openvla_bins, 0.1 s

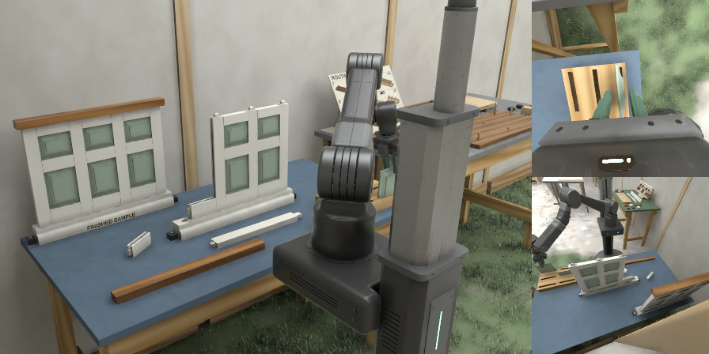R 458 -33 1915, 20 84 50, 62 29 -73, 32. Base. Camera 821, 0 -93 -37

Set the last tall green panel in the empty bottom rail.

128 136 131 128 128 128 73 128 128 128
